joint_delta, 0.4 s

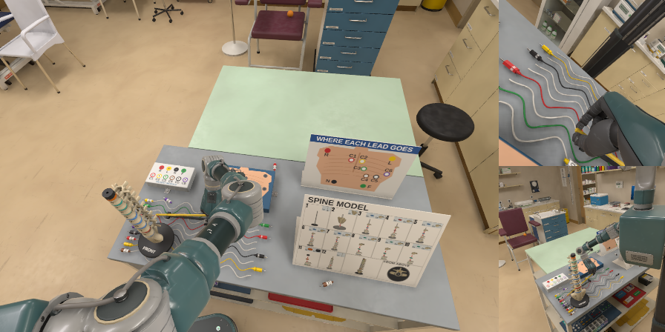R joints 53 34 -85 50 97 -89 -149, 459 -249 53, 1 1 -100, -95 32 0, 0, tips 15 37 124, 16 56 126, 6 44 69, -10 41 61, -22 40 56. Torso joints 897. Base. Camera 20 -324 969, 57 -8 -82, -20 -98 -5

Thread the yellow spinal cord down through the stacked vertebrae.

R572543504632519431585500t501505498i501494498m500500500r500500500l500500500
